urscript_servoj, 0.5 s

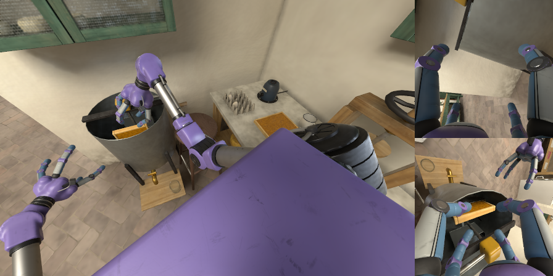R joints 40 -7 86 83 -140 44, 691 -51 242, 17 56 -81, 85 34 41, 84, tips 0 -52 179, 52 0 179, 0 52 179, -52 0 179. L joints 3 22 93 85 -42 25, 707 275 103, 83 -48 -29, -56 -75 -34, 195, tips 0 110 179, 110 0 179, 0 -110 179, -110 0 179. Camera 78 -45 721, 47 -37 -80, -62 -79 0
servoj([0.6949, -0.1308, 1.4953, 1.4523, -2.4447, 0.7709]) # right
rq_move(145) # right
set_thumb([0.000, -0.052, 0.179]) # right
set_index([0.052, 0.000, 0.179]) # right
set_middle([0.000, 0.052, 0.179]) # right
set_ring([-0.052, 0.000, 0.179]) # right
servoj([0.0445, 0.3905, 1.6244, 1.4881, -0.7400, 0.4377]) # left
rq_move(0) # left
set_thumb([0.000, 0.110, 0.179]) # left
set_index([0.110, 0.000, 0.179]) # left
set_middle([0.000, -0.110, 0.179]) # left
set_ring([-0.110, 0.000, 0.179]) # left

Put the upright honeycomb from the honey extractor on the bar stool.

servoj([0.7040, -0.1474, 1.4410, 1.3715, -2.3642, 0.6924]) # right
rq_move(163) # right
set_thumb([0.000, -0.047, 0.178]) # right
set_index([0.048, 0.000, 0.178]) # right
set_middle([0.000, 0.048, 0.178]) # right
set_ring([-0.048, 0.000, 0.178]) # right
servoj([0.0449, 0.3907, 1.6239, 1.4891, -0.7408, 0.4372]) # left
